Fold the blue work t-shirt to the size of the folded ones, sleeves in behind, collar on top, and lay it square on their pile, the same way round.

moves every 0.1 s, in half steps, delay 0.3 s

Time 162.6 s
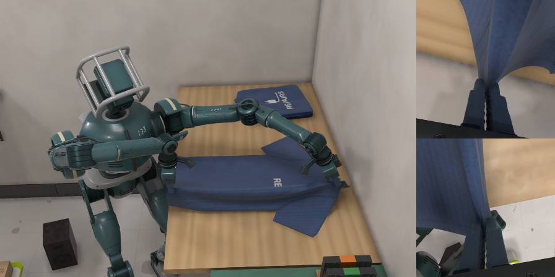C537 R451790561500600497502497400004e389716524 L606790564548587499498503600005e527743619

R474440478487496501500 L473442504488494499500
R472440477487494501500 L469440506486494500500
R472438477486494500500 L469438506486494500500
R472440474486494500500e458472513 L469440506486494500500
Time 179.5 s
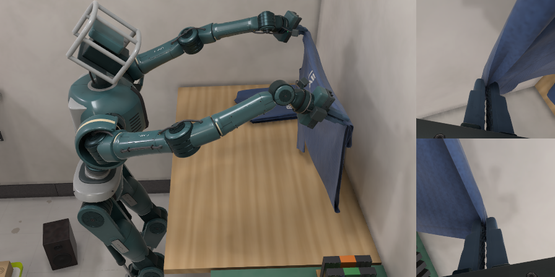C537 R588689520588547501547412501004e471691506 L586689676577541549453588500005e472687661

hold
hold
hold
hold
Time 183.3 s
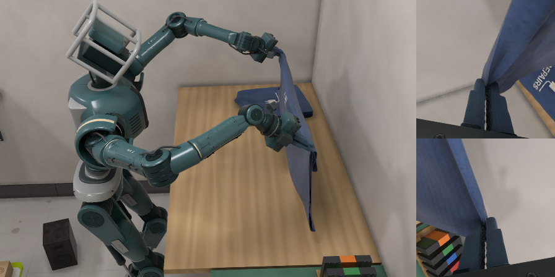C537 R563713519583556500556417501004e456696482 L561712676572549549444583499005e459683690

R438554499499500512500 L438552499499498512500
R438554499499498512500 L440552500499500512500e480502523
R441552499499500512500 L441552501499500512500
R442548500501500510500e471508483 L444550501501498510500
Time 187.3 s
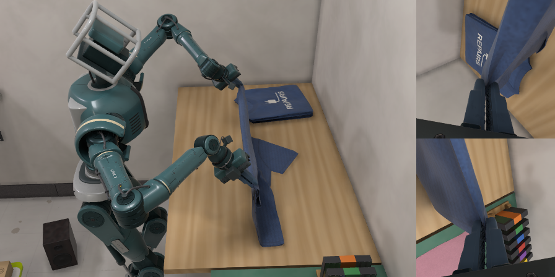C537 R524747519567574500574433501004e436716465 L522747676558565549426567499005e447692708

Re505534503
Re506536506
Re508538510
Re506538509
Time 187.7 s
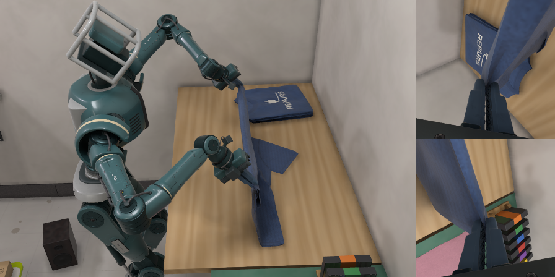C537 R524747519567574501574433501004e437723466 L522747676558565549426567499005e447692708

Re508544513
Re508544513
R501498498e509546516
Re512552522
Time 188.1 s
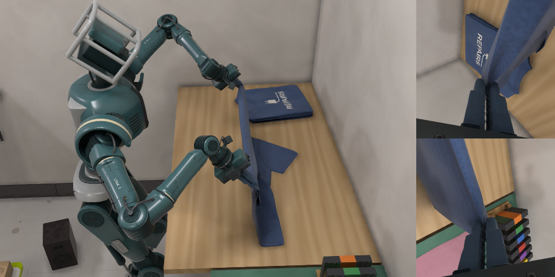C537 R524747519567574500574433501004e438731467 L522747676558565549426567499005e447692708

Re513556528
R501500498501502498500e511554529
R497504498500502500500e510550528 L497504501501500503500
R488512499e497532515 L488512499
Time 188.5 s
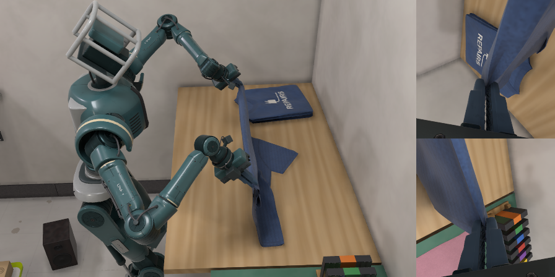C537 R524747519567574501574433501004e440741471 L522746676558565549426567499005e447692708

R480520501501500503500 L478522500501500503500
R473526501499500504500 L473528501499500504500
R468532500499500504500 L470532502499500504500
R464538500499500504500 L466538501501500506500
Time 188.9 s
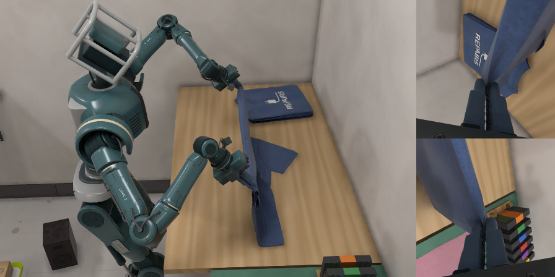C537 R522749519566575501575434501004e441751477 L520748676558565549425566499005e447692708

R461542500499500504500 L461542500501500506500
R457544500501500506500 L457544500500500507500
R455546499500500507500 L455546499e497530512
R452552499500500507500 L451552501500498507500e497540515
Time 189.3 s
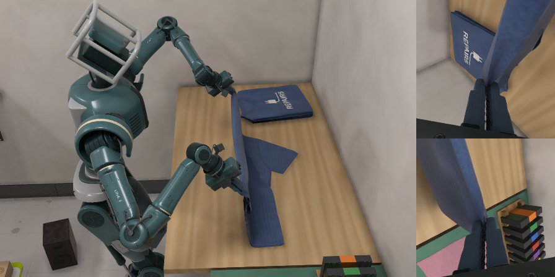C537 R515757519564577500577436501004e435752474 L513756676555567549423564500005e446695710

R448554501500500507500e445498485 L448554501500498507500e496532509
R445556499500502507500 L447556500500500507500e498524506
R445558499500502507500 L445556499500500507500e499524504
R444558501500500507500 L442558500e501524506
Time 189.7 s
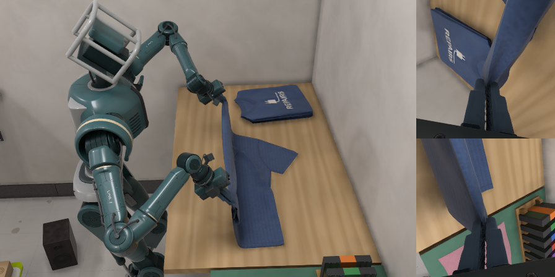C537 R505768519560580501580440501004e424752469 L503767676552570549420560499005e445701713

R441558501 L442560500501500506500e501536506
R442558500499500504500 L442558500500500507500e496544509
R442558500500500507500 L442558500500500507500e498548503
R442558500500500507500 L444558501499500504500e502538501
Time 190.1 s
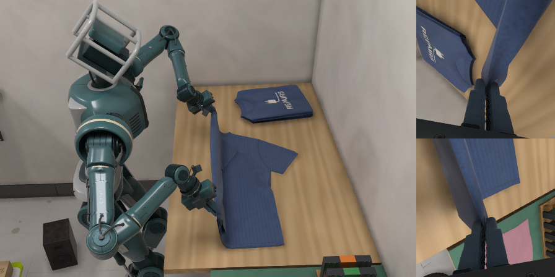C537 R493780519556583500583444501004e412750466 L491780676549572549418557499005e445707714

R445556499 L445556499499500504500
R448554499499502504500 L448552499499500504500
R448554499501502506500 L448552501501500506500
R451548501501500506500 L451548501
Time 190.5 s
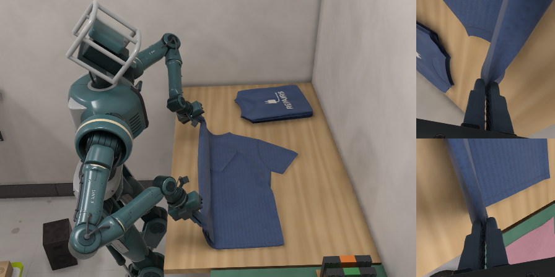C537 R480793519553585501585447501004e400747465 L478793675546574549415553499005e445716715

R452544499 L454544500499500504500
R456540501e448510520 L457540500
R461536500e427536545 L461536500
R467532499e397570588 L464532500e512524486
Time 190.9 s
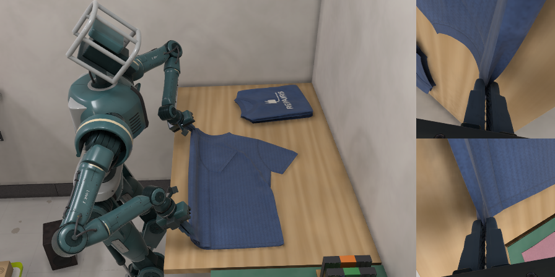C537 R469804519551586501586449501004e388748467 L467804675544575549414551500005e446724714

R469526499e392578620 L468526500e522514478
R472522498e413560618 L474522499e528508476
R477520499497502501500e441538595 L478518500e526506476
R488510499e472516549 L490510501
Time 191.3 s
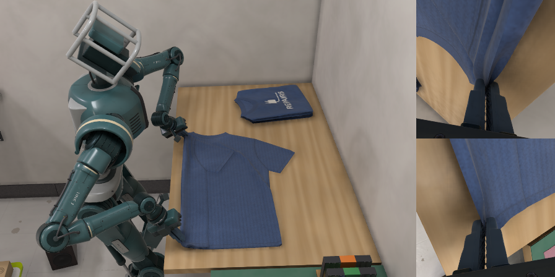C537 R461812519550586501586450501004e371756477 L459811675544576549414550499005e447730712

Re494504513
hold
hold
hold
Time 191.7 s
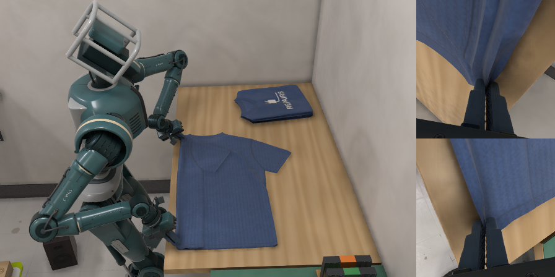C537 R457815519550586500586450501004e357765497 L455815675544576549413550499005e452732708

hold
hold
R500500500500498500531 L500500500500500500531
hold
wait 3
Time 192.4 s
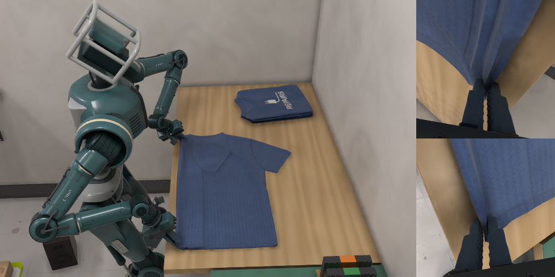C537 R457815518550587500587450501013e358764496 L455815675544576548413550499011e452732708

hold
hold
hold
R500500500502500501500 L498498499
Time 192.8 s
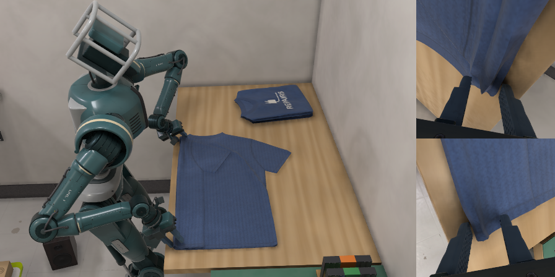C537 R457815518550587500587450501035e358764496 L455815675543576549413550499036e452732708

R500498500501500506500 L497496501499500504500
R500494500500500507500 L497494501499500509500e484492516
R499492502501500510500 L500492500497502512500
R497492501501500513500 L498492499495502514500e474486524
R500490500500500514500 L498488499496502517500e467488528
R500488500499500516500 L498486499495502518500e463486530
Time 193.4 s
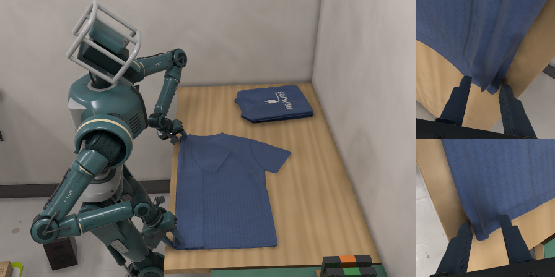C537 R457815518547588501588453501035e359765495 L455814675541577548412547499036e450731709

R500484500499500519500 L498482499494502520500e462484528
R500482500500500522500 L500480500493502522500e462482525
R501480503500500524500 L501478498492502526500e460482526
R503476502502500526500 L505476496491502528500e464488521
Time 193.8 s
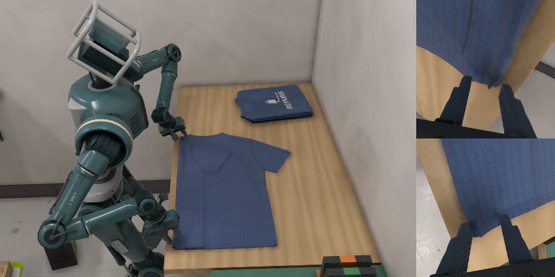C537 R457812518538593500593462501035e366768491 L455811675532584545407536499036e444728715

R506474502502500526500e579508469 L509472497490502525500e466488518
R509470501500498524500e586492459 L514464497488502521500e470486516
R516462501499498519500e586482459 L522456493484500516500
R525456502500500514500e585478463 L532448488484500513500
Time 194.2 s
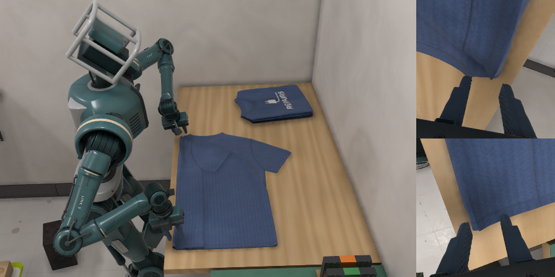C537 R457808519521598500598479501035e380771486 L455806674516591539402518499036e435724720

R534450506502500511500e590472467 L543442483483502510500
R543444512505500511500e596464468 L553436478483502508500
R549442516504500508500e596462476 L556438475482500505500
R552442516505500503500e588464487 L557444473483500503500
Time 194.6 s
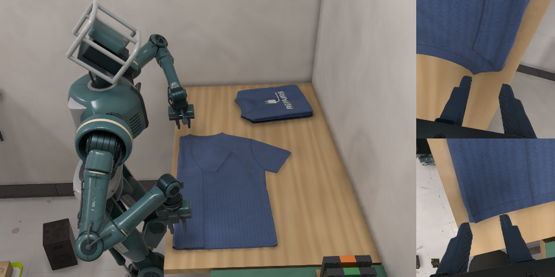C537 R461799519506600500600494501035e399768478 L460797673504596529400505499036e430720723

R551446517506500502500e577466494 L555450472484500502500
R549448521e573466499 L553450468484500502500
R546452524503498499500e567468504 L552454465487498501500
R545454526506498499500e562468508 L553456464487498501500
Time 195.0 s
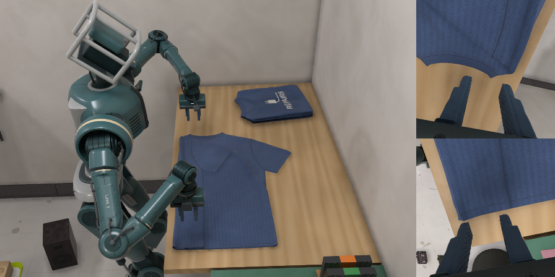C537 R471787522500600503600500501035e419761473 L472783668500599516400500499036e432715722

R546454529506500499500e561466510 L554456459487500498500
R542456531e560466511 L550460459488500499500
R541458532504500501500e556464514 L550464459488500499500
R541462532e550464515 L549466456488500499500
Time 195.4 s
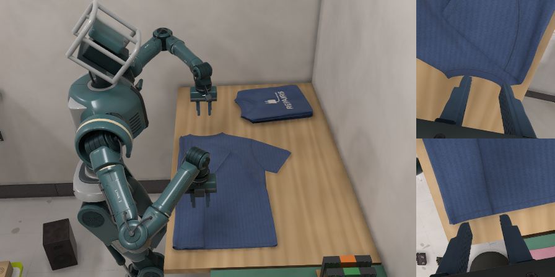C537 R481776527500600506600500501035e435753474 L484772660499600505400499499036e440710718

R538464533506500499500e547462517 L547468455491500499500
R535466533e540462512 L545472455493500500500
R531470533503500499500e538466516 L540476459493500500500
R529472532503500499500e535468519 L538478461493500500500
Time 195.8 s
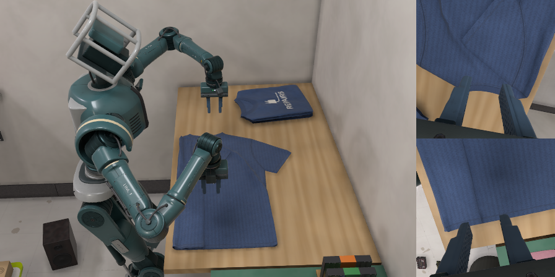C537 R490767534499600508600501501035e447745478 L495764651499600496400499499036e448707712

R528474531e529470515 L536480461494500498500
R525478527503500499500e526470515 L532484464494500498500
R522480525504500501500e521472512 L528486469
R519484522e516474508 L525490474496500499500
